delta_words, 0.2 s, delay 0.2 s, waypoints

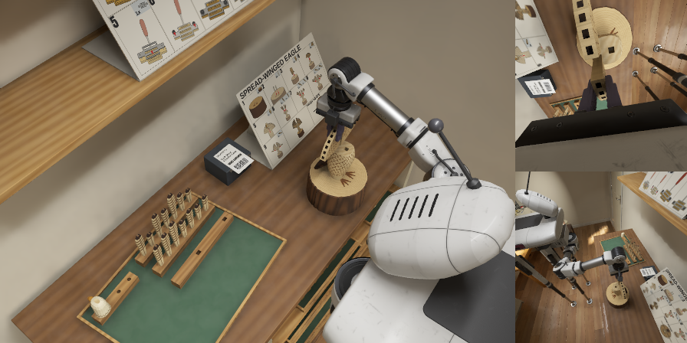R 207 1059 994, 0 100 -1, 82 0 -57, 16. Base. Camera 2209, -1 78 63, 100 1 0

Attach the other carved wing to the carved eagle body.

R down 6 tipright 1 close 16 B500500500
